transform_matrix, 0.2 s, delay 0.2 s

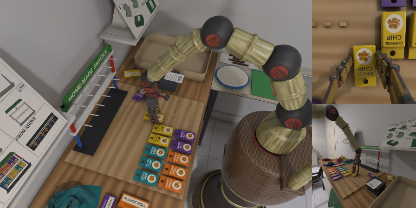R 594 -108 814, -16 0 -99, -1 100 0, 59. Base. Camera 401 652 1832, 16 -63 -76, -96 -28 2
matrix: -0.988 -0.012 -0.156 0.594 -0.012 1.000 -0.002 -0.108 0.156 0.000 -0.988 0.814; gripper: 0.059
base: 0.000 0.000 0.000

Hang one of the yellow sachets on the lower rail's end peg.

matrix: -0.988 -0.012 -0.157 0.593 -0.012 1.000 -0.002 -0.107 0.157 0.000 -0.988 0.814; gripper: 0.045
